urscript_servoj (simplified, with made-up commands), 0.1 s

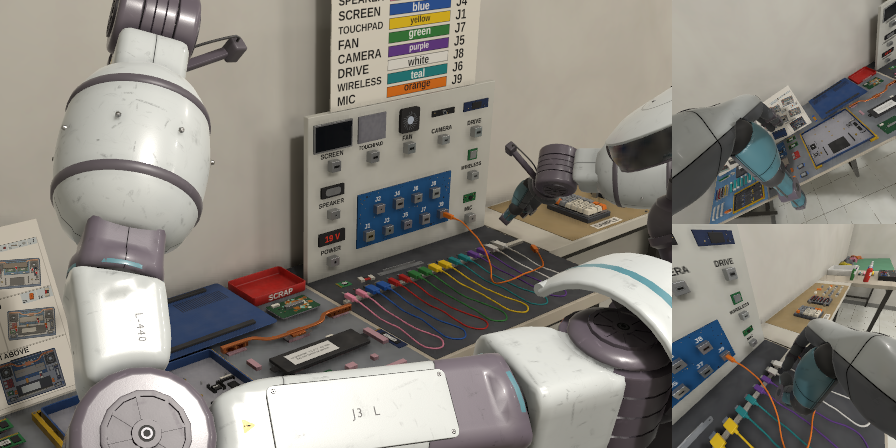R joints 117 68 -95 94 40 -63 127, 870 -553 120, 54 17 -82, 29 -96 0, 0, tips 24 44 133, 27 71 136, 9 54 92. L joints 130 77 -56 110 86 -98 30, 608 461 482, 0 0 -100, -100 0 0, 119, tips 21 14 152, 30 -130 154, 6 -130 154. Torso joints 378. Base. Camera -397 959 887, 72 -58 -38, -63 -78 1
right: servoj([2.0370, 1.1899, -1.6512, 1.6379, 0.6958, -1.1061, 2.2082])
right: rq_move(255)
right: set_thumb([0.024, 0.044, 0.133])
right: set_index([0.027, 0.071, 0.136])
right: set_middle([0.009, 0.054, 0.092])
left: servoj([2.2606, 1.3508, -0.9700, 1.9159, 1.5086, -1.7081, 0.5297])
left: rq_move(0)
left: set_thumb([0.021, 0.014, 0.152])
left: set_index([0.030, -0.130, 0.154])
left: set_middle([0.006, -0.130, 0.154])
set_torso([0.378])
set_base([0.000, 0.000, 0.0000])

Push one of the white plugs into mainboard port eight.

right: servoj([2.0052, 1.2711, -1.6601, 1.6206, 0.7564, -0.9047, 2.0459])
right: set_thumb([0.024, 0.046, 0.133])
right: set_index([0.027, 0.066, 0.136])
right: set_middle([0.009, 0.054, 0.093])
left: servoj([2.2594, 1.3490, -0.9716, 1.9148, 1.5062, -1.7074, 0.5293])
set_torso([0.379])
